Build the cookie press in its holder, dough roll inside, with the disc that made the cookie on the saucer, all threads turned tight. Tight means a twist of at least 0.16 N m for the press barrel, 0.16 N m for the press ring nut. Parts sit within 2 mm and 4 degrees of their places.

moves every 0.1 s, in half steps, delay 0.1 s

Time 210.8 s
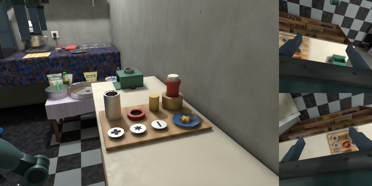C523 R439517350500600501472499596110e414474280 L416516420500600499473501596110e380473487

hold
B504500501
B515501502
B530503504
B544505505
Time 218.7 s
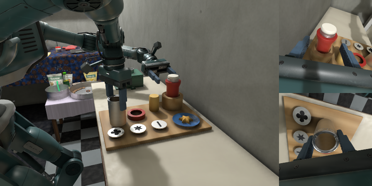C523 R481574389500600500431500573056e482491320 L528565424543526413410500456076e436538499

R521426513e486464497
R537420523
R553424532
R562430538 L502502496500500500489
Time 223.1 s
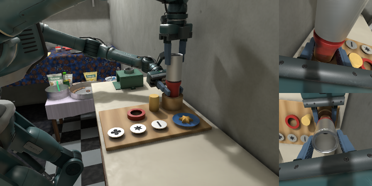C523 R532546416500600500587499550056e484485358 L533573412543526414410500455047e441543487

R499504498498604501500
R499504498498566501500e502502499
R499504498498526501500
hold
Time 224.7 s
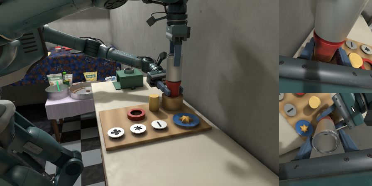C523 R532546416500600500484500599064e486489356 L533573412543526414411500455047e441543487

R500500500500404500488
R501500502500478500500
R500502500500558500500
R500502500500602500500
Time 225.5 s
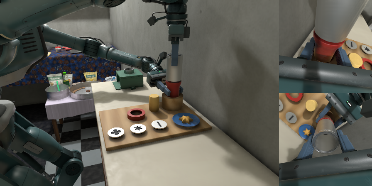C523 R532546416500600500525500597056e486488357 L533573412543526414410500455047e441543487

R501502497500612500500e495486503
R502502499500612500500
R500502500498610501500
R500502500498610501500
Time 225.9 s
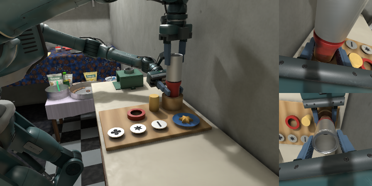C523 R532546416500600501587500549056e485486358 L533573412543526414410500455047e441543487

R500502500498596501510
R499502498500524500508
R500500500500442500500e501500502
R500500500500398500500
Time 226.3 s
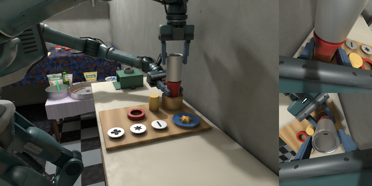C523 R532547416500600501599500513064e484485358 L533573412543526414410500455047e441543487

R501500502500390500500
R502500499502388499500
R500500500500388500500
R500500500500388500500
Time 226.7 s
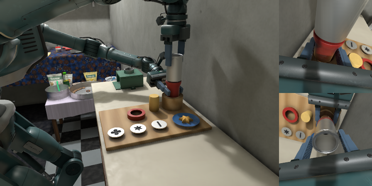C523 R532547416500600500560500580064e485487357 L533573412543526414411500455047e441543487

R500500500500390500500e503508498
R502500499501390502500
R500500500501390502500
R500500500500390500500
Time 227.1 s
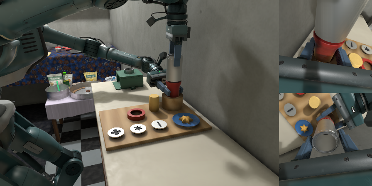C523 R532547416500600500484500599064e486489357 L533573412543526414411500455047e441543487

R500500500502404499488
R500500500500478500500e498496501
R500502500500560500500
R500502500498602501500
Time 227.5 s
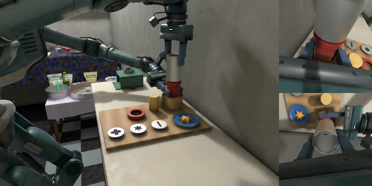C523 R532547416500600500448500586056e486491356 L533573412543526414410500455047e441543487

R500502500498610501500
R500502500499610498493
R502502499499612498504e495486503
R502502499500610500500
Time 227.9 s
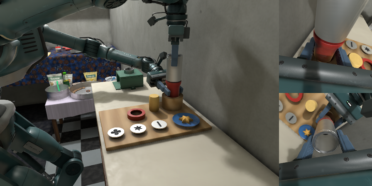C523 R532547416500600500525500597056e486489357 L533573412543526414410500455047e441543487

R502502499498610501500
R500502500498612501500
R500502500498612501500
R499502498498610501500e493482507
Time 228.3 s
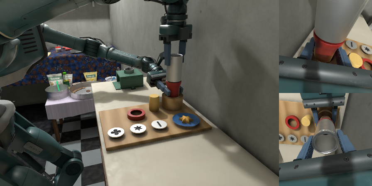C523 R532547416500600501587500549056e485487357 L533573412543526414410500455047e441543487

R499502498498596501510
R499502498498522501508
R500502500500442500500
R502500499500398500500
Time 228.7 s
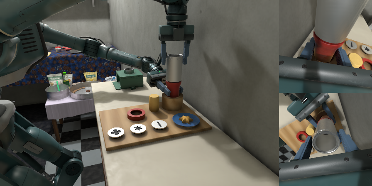C523 R532547416500600500599500513064e484484358 L533573412543526414411500455047e441543487

R500498500500390500500
R501500502502388499500
R500500500502388499500
R500500500500390500500e502506499
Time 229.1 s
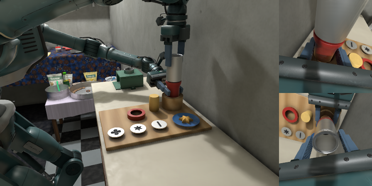C523 R532547416500600500560500580064e485487357 L533573412543526414411500455047e441543487

R500500500500390500500
R501500502500390500500
R502500499501390502500
R500500500501388502500
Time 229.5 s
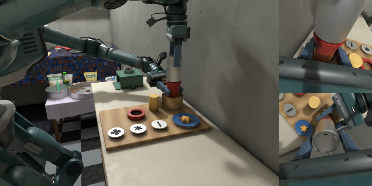C523 R532547416500600500484500599064e486489356 L533573412543526414411500455047e441543487

R500500500500396500500e502504499
R498500501500432500500
hold
R500502500500496500500
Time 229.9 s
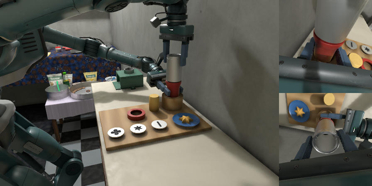C523 R532547416500600500431500573064e487491356 L533573412543526414411500455047e441543487

hold
R502500499500508500488
R500500500500546500500
R500500500500586500500
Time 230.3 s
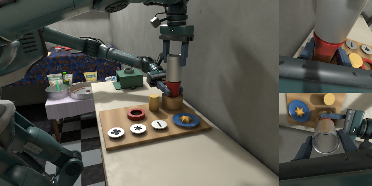C523 R532547416500600500435500576060e487491356 L533573412543526414411500455047e441543487

R500500500499606498500
R502500499498610501494
R500500500498612501500e494488506
R500500500500612500500
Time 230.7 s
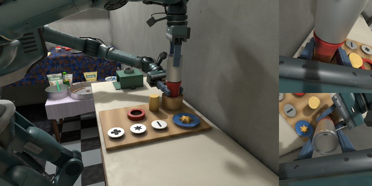C523 R532547416500600500505500600056e486490356 L533573412543526414411500455047e441543487

R500502500499612498500
R502500499498612501500
R502502499498610501500e493486507
R501502497498610501500
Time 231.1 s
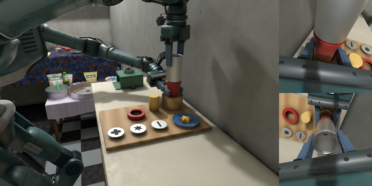C523 R532547416500600501575500566056e485488357 L533573412543526414410500455047e441543487

R499502498497612499500
R499502498497598499510
R499502498498522501508
R500500500500440500500
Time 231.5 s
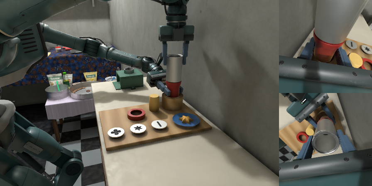C523 R532547416500600500600500502062e484485358 L533573412543526414410500455047e441543487

R500500500500398500500
R500500500500388500500e503508498
R500500500500390500500
R501498502502390499500
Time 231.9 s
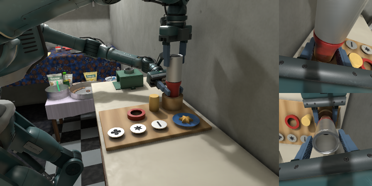C523 R532547416500600500575500567064e485487357 L533573412543526414411500455047e441543487

R500500500501390502500
R502500499500388500500
R502502499500390500500e502506499
R500500500500390500500
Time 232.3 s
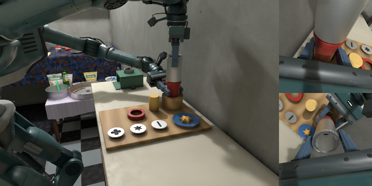C523 R532547416500600500504500600064e486489356 L533573412543526414411500455047e441543487

R501500502500388500500
R500500500501404502488
R500502500501480502500
R500500500500560500500
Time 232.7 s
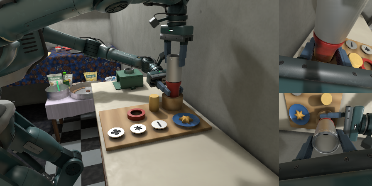C523 R532547416500600500439500579056e487491356 L533573412543526414411500455047e441543487

R500500500499602498500
R500502500499610498500e495484503
R500502500500610500494
R500502500498612501500
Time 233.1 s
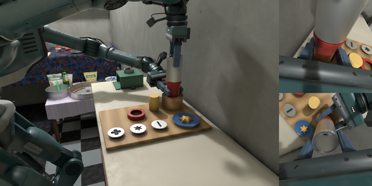C523 R532547416500600500505500600056e486490356 L533573412543526414411500455047e441543487

R500502500498610501500
R500502500498612501500
R500502500498612501500e494486506
R499502498498612501500
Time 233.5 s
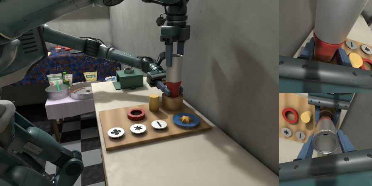C523 R532547416500600500575500566056e485488357 L533573412543526414411500455047e441543487

R499502498498610501500
R499502498498596501510
R499502498498522501508
R500500500500442500500
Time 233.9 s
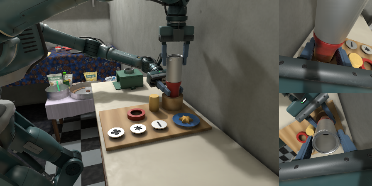C523 R532548416500600501600500502064e484485358 L533573412543526414410500455047e441543487

R502498499500398500500
R501500502500388500500e502508499
R501500502500388500500
R500500500502390499500
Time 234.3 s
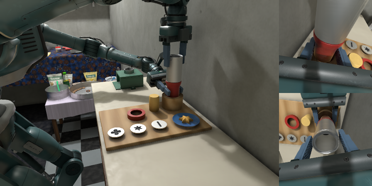C523 R532548416500600500575500567064e485487357 L533573412543526414411500455047e441543487

R500500500503390501500 L500502500
R502500499500390500500
R502500499500390500500e501504502
R500500500500388500500
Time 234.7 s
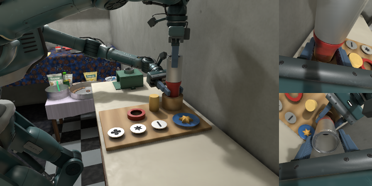C523 R532547416500600500504500600064e486490356 L533573412543526414411500455047e441543487

R500500500500390500500
R500500500500404500486
R500500500500478500500
R500500500500560500500
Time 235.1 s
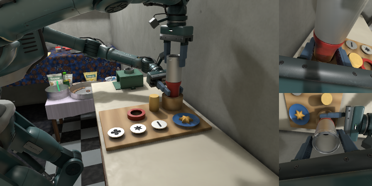C523 R532547416500600500439500579059e487491356 L533573412543526414411500455047e441543487

R500502500500604500500
R502502499500610500500
R502502499498610501491e494486506
R502502499498612501500
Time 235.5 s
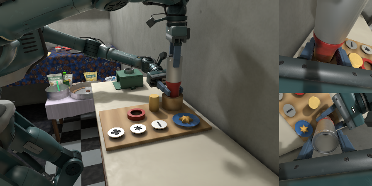C523 R532548416500600501504499600056e486490356 L533573412543526414411500455047e441543487

R500502500497612499500
R502502499497612499500
R502502499498612501500
R501502497498612501500
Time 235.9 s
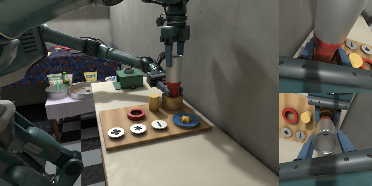C523 R532548416500600500575500566056e485488357 L533573412543526414410500455047e441543487

R501502497498612501500e493484507
R501502497497606499500
R500502500498572501500
R500500500
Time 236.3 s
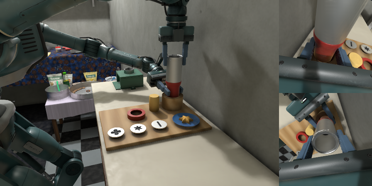C523 R532548416501600500600499499056e484485358 L533573412542526413410500457047e441543487

hold
hold
hold
R500500500498504501512
hold
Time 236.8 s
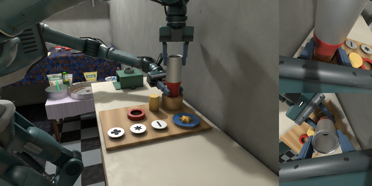C523 R532548416500600500600500493056e484485358 L533573412542526413410500456047e441543487

hold
hold
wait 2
R500484500
R500466500500494500500
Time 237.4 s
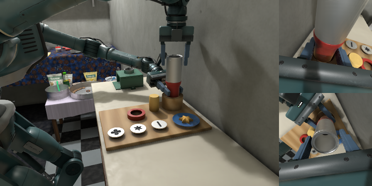C523 R532548416500600500600500492068e484485359 L533573412543526414411500455047e441543487

R499446498500474500500
R495438496497452499500
R480444492496442498500
R460460486494438499486
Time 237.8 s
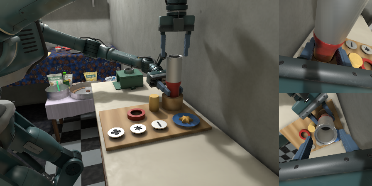C523 R531538416500600499600500509068e483482359 L533573412543526414411500455047e441543487

R447482478494438499500
R441500477497438499500e493474447
R442520478497440499500
R446532481496440498500
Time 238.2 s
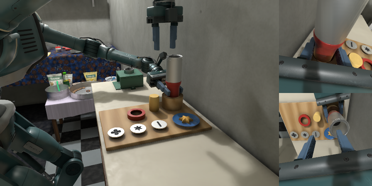C523 R521533412503600496586500552054e481476350 L533573412543526414411500455047e441543487

R456546484496440498500
R466554489499440498500
R481564493499440498500
R491568497498440497500
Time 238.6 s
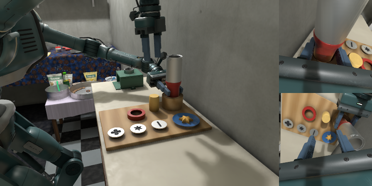C523 R511542409507600496555500583054e481477342 L533573412543526414411500455047e441543487

R500568500498440497500e511528495
R505568504499440496500e512530497
R511568505501440497500e513534498
R513566506501440497500
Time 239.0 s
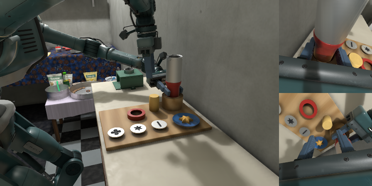C523 R511556409511599498514500599054e484483340 L533573412543526414411500455047e441543487

R513558506502440496500
R511544505502442496500
R507522503501464497500
hold
